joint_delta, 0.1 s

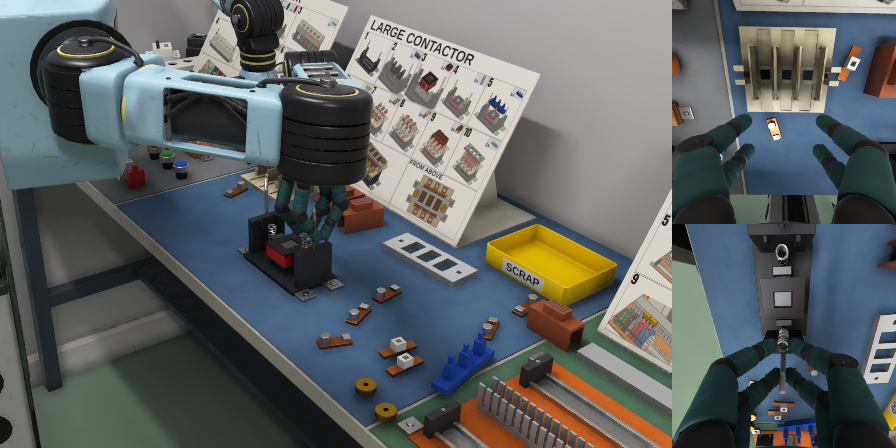R joints 92 48 -99 127 -95 86 -117, 362 -143 97, 1 -6 -100, 96 29 -1, 10, tips 19 -14 131, 19 12 131, -19 6 131, -19 -7 131. L joints 117 53 -127 128 -86 69 -4, 374 188 98, 0 0 -100, 30 -95 0, 66, tips 19 41 131, 19 -41 131, -19 -41 131, -19 41 131. Torso joints 720. Base. Camera 9 -1178 681, 31 83 -47, 94 -34 3

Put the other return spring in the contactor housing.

R491506497494498490491490t500503499i500496499m500496498r500504499 L500500500500500500500501t500501500i500500500m500500500r500500500 B500500500
